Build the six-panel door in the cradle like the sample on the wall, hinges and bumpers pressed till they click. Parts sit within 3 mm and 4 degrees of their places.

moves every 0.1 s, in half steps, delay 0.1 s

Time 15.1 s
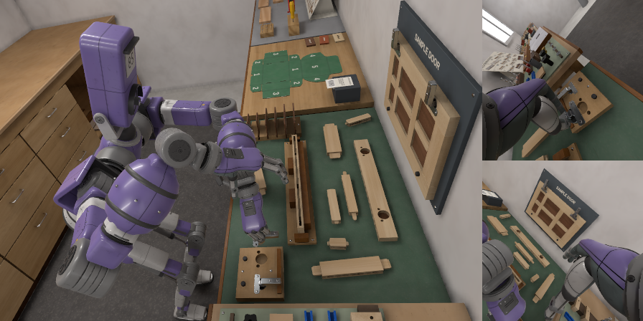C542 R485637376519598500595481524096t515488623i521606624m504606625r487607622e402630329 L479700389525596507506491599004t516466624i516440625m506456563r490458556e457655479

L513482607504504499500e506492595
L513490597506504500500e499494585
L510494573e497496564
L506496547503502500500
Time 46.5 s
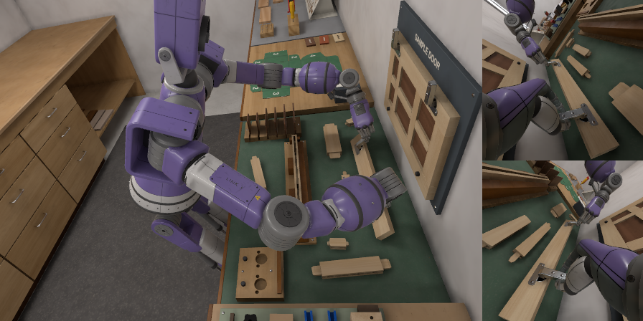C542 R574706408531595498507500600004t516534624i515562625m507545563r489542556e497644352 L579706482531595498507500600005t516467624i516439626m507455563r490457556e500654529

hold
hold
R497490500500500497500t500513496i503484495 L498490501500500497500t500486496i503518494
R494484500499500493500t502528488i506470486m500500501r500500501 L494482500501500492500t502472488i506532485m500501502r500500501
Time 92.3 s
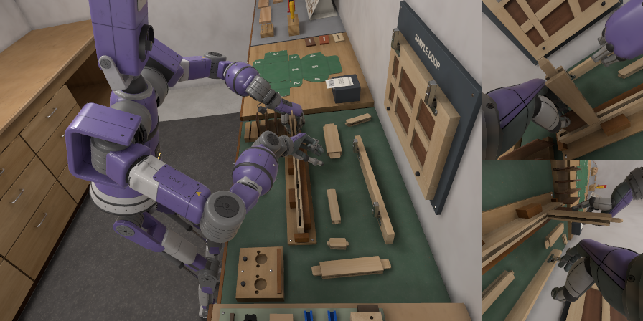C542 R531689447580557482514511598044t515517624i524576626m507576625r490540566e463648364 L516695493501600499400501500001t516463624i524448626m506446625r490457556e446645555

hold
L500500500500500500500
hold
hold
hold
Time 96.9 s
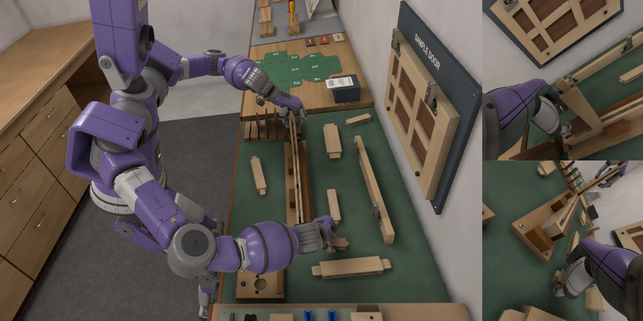C542 R530724388542591494514500599016t515524624i515567626m506543575r490540566e446648344 L515687493501600499400501499022t515472624i524435625m507435625r490459566e447643555

Rt499504500i500494500
Rt500503500i500495499
Rt501513497i502486496m500500497r500500497
Rt502522493i504478491
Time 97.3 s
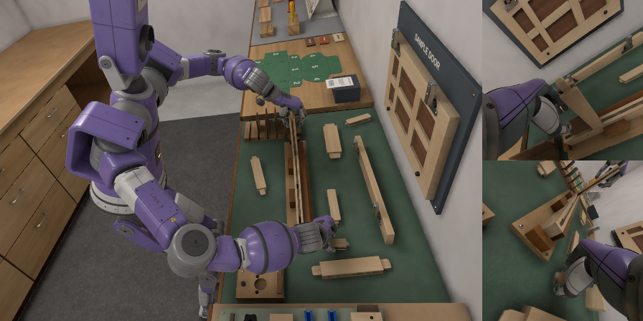C542 R530724388542591494514500599014t515525625i515564626m506543575r490540566e446648344 L516687493501600499400501499022t515472624i524435625m507435625r490459566e447643555

Rt503526491i504476490m500500497r500500497
Rt503527491i504475490m500500497r500500497
R500498500i504476490m500500497r500500497 L500498500t500503500i500496500m500496500
R500484500t502525491m500500497r500500497 L504492505498502501500t500509500i500491500m500491500
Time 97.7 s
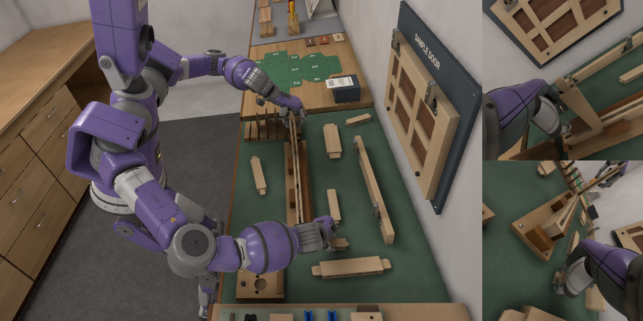C542 R530724388542591494514500599011t515527624i519562625m506544570r490540562e446648344 L515687493501600499400501499023t515472624i524435625m507435625r490459566e447643555

R500466500500498500500t504525491m500500497r500500497 L506482510495504504500t500510500i500490500m500490500
R498446504496492495500t508521493i492479491m500500497e500464482 L510470515493506504500t500507500
R499434508491486489500t511516496i489482493m500500497r500501497 L514458517491508505500
R496442517484478482500t513516496m500500497 L520446514491508508500
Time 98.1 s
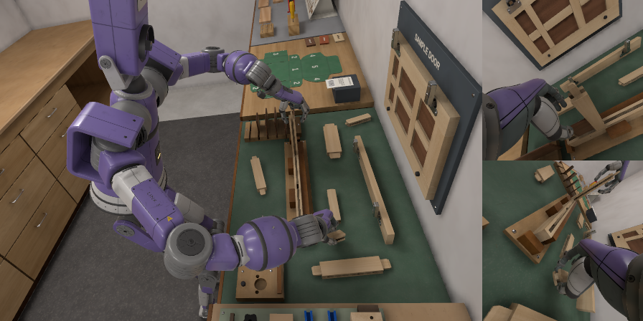C542 R530715388545589494510502599008t510529623i525561626m506544567r490540559e446644341 L517682495499600495400499503042t515482624i524425625m507425625r490459566e446640557

R493462522478468477500i498481493m500500497 L525436508491510511500
R495468528474464473500t504519494i503483494m500501498r500501499 L529430496492510512500
R493468535475464471500t499520494 L531428484495508512500
R491464542475464471500 L530434471499506514500
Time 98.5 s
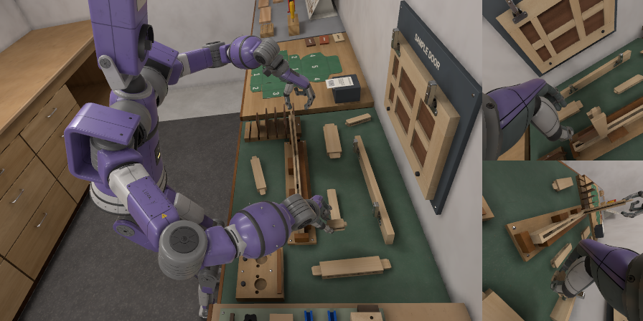C542 R529705394562578492488519597011t522527624i515562625m506544563r490542557e445638338 L522668495490599489401491510043t515482624i524424625m507424625r490459566e450635556

R489462549474464473500t497519494i503481493r500501499 L528438460500506513500
R490458559472466471500t498520494 L528444447505506512500
R489458570472466471500t499521493i504479492 L527450440508506512500
R490456580471466472500i504478492e532488522 L525458434509506511500e565468431
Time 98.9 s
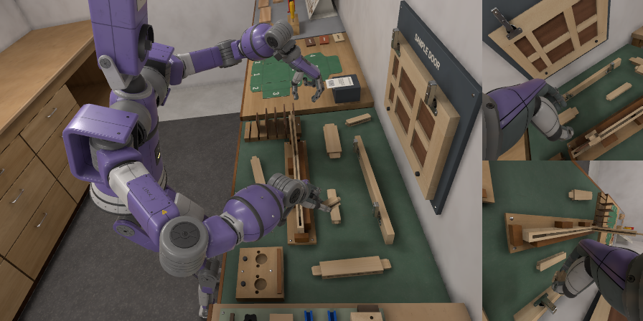C542 R527695408581559498469545584011t519528624i515563626m506545563r490543556e448635339 L529653484478597492403480515043t515482624i524424625m507424625r490459566e467631541

R489454589468468472500t500523493i504477491e543486532 L522470428511506509500
R489452597468468472500t500524492i504476490 L517484422511508506500
R490454599469470474500t500525492i504475490 L513498423514510504500
R491456603468470472500 L507514428514510501500
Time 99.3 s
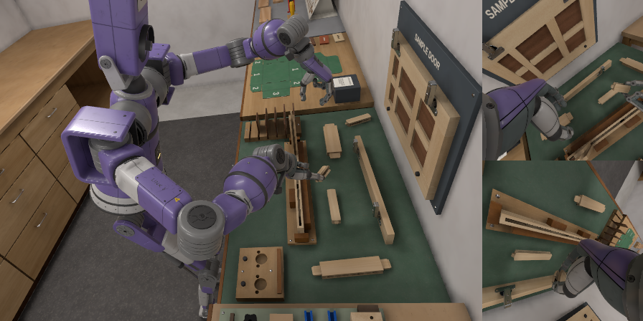C542 R525685425590543505464567565011t518528624i522562626m506545563r490543555e456633345 L532649470473596501405473518043t515482624i524424625m507424625r490459566e477626529

R494456606467470471500i496474488 L502528435513510500500
R494464595471474475500t508521493i493476489 L496538464507508499500
R495468583473478478500t510524491i496474488 L491540487503504497500
R497478561478484484500i502476490 L492534499
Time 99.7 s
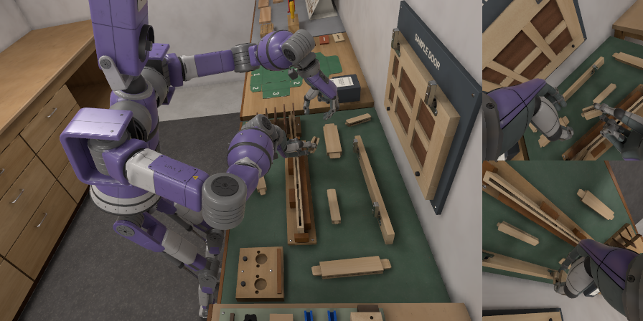C542 R524676447595527517469587539011t516527624i519562626m506545563r490543555e468631361 L532655459473596510407471522043t515482624i524424625m507424625r490459566e481626517

R498486541487488491500i500475489 L493524501
R500492518495494494500t503525491 L496512501
R500498503499498498500t504518495i493480492m500501499
Rt503511498i496488496
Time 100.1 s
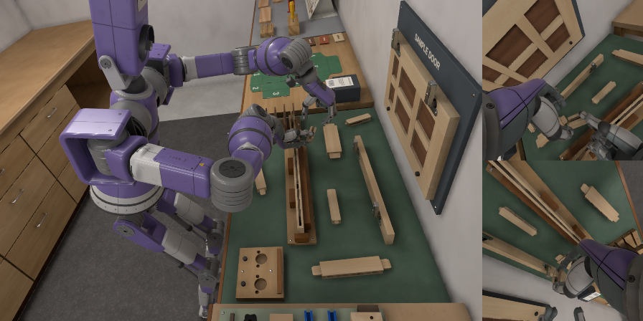C542 R524673455595521522473592529011t518528624i520562626m506545563r490543555e472628370 L531660459474596510406472522043t515482624i524424625m507424625r490459566e480629519

Rt502511497i499489496
Ri501490497
Rt499513497
hold
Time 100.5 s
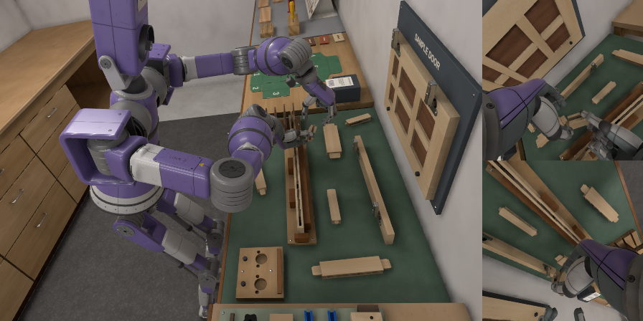C542 R524673455595522522472592529012t520527624i515563625m506546562r490543555e472628369 L531660460474596510407472522043t515482624i524424625m507424625r490459566e480629519

hold
L499508498503504503500t500496500i500502500m499502500
L497518497507506508500t500494500i500504500m499505500
Rt499512497 L496530495508508512500
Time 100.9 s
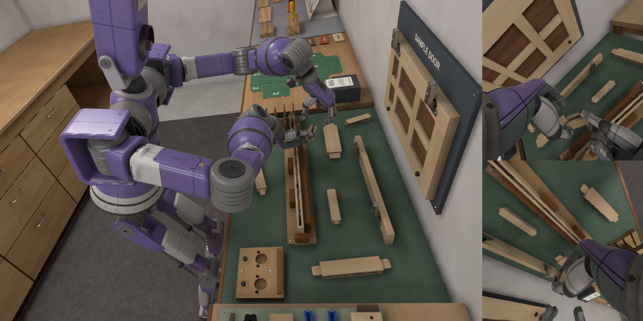C542 R524673455595522522472592529012t519527624i515563626m506546562r490543555e472628369 L531661460472595512407470523040t515480624i524425625m506425625r490459566e480630519

L493536495509510513500t500496500i500504500m500504500
L492536499508508509500t500496500i500503500m500504500
L493530501505506506500t500496500i500503500m500504500
L496514501t500496500i500503500m500504500
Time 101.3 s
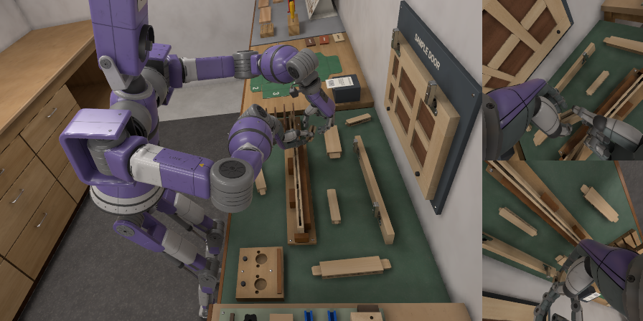C542 R524673455595522522472592529012t518527624i515563626m506546562r490543555e472628369 L529669459465592520412461527028t515474624i524430625m506432625r490459566e481632515

Rt499512497i502488496 L497504500t500496500i500503500m500504500
L500500500t500496500i500503500m500504500
Lt500496500i500503500m500504500
Lt500496500i500503500m500504500
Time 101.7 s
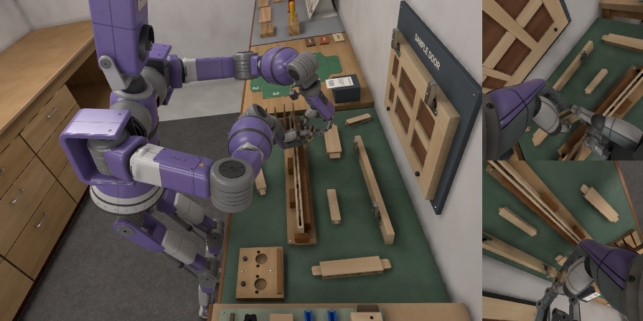C542 R524673455595522522472592529012t517527624i515563625m506546562r490543555e472628369 L529669459465591520412461527021t515470624i524434625m506436625r490459566e481632515

Lt500501500i500503501m500502500
Li500503501m500499500
Li500504500
Rt499511497 Li500506500
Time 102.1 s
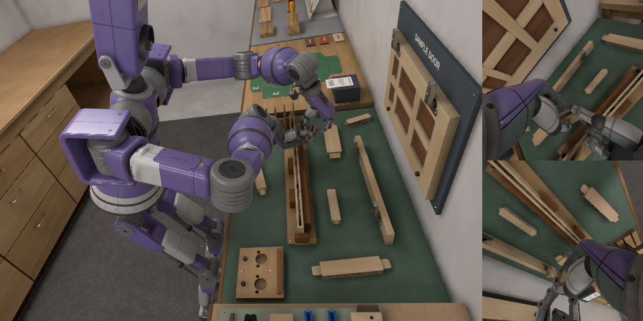C542 R524673455595522522472592529012t517527624i515563625m506546562r490543555e472628369 L529669459465592520412461527019t515471625i524437626m506437625r490459566e481632515

Lt500494499i500504499m500503499
Lt501485496i499507498m500507498r500500498
Lt502476492i498511496m500511496r500500497
Lt503476491i498513495m500510496
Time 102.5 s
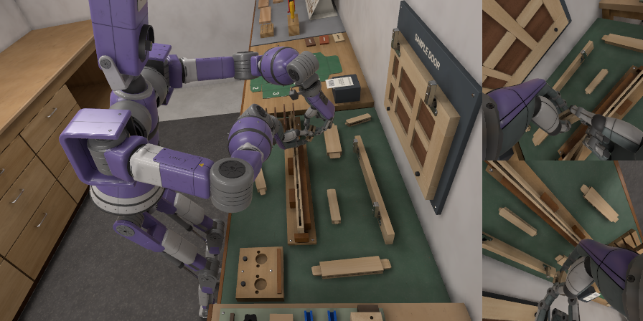C542 R524673455595522522472592529012t516527624i515563625m506546562r490543555e472628369 L529669459465592520412461527015t515469624i524439626m506438625r490459564e481632515

Lt503476491i498514495m499511495r500500497
Lr500500497
hold
Lr500500497
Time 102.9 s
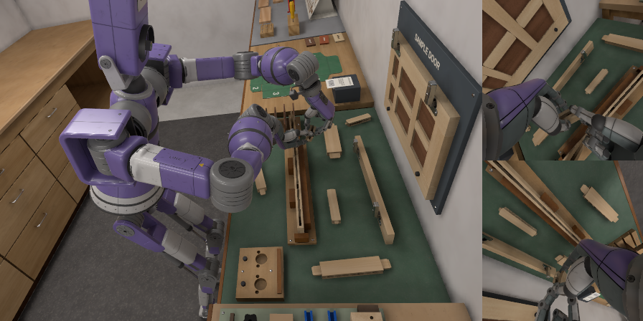C542 R524673455595522522472592529013t516527624i515562625m506546562r490543555e472628369 L529669459465592520412461527015t515468624i525439626m506439625r490459561e481632515

Rt499509498i501492498
Rt500503499i501497499
Rt500499500i500501500 Lr500499497
Rt500499500i500501500
Rt500498500i500502500
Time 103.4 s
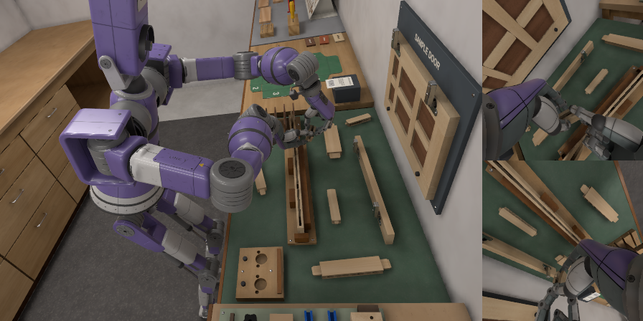C542 R524673455595522522472592529015t516525624i515564625m506546562r490543555e472628369 L529669459465592520412461527015t515468624i525439626m506439625r490459557e481632515

Rt500498500i500502500 Lr500499499
R497498500t500495500i500507500m500500502r500499502
R483496496t500494500i500509500m500498506r500499505
R465492493t499496500m500498507r500498507
